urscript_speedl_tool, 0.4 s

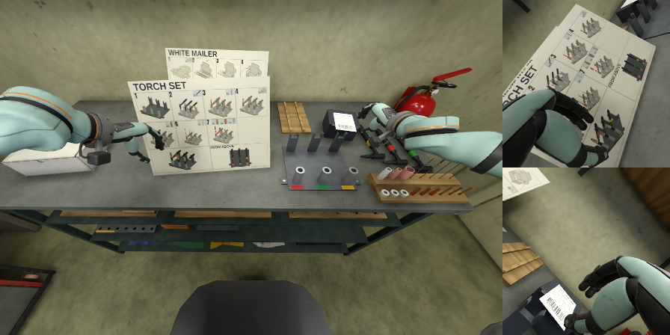R 355 326 445, 0 85 53, -1 -53 85, 34, tips 12 16 105, 18 62 106, 4 62 106. L -256 315 304, 4 100 8, -42 9 -90, 34, tips 12 -16 105, 18 -63 106, 3 -63 106. Base. Head 0 43. Camera 489, 0 78 63, 100 0 0

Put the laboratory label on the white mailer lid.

speedl(in_tool([-0.052, -0.003, 0.167, -0.31, -0.05, 0.08]), a=5) # right
rq_move(148) # right
set_thumb([0.000, 0.000, 0.000]) # right
set_index([0.000, 0.000, 0.000]) # right
set_middle([0.000, 0.000, 0.000]) # right
speedl(in_tool([0.001, -0.001, 0.000, 0.00, 0.00, 0.00]), a=5) # left
rq_move(149) # left
set_thumb([0.000, 0.000, 0.000]) # left
set_index([0.000, 0.000, 0.000]) # left
set_middle([0.000, 0.000, 0.000]) # left
set_base([0.000, 0.000, 0.000])
set_head([0.00, 0.00])
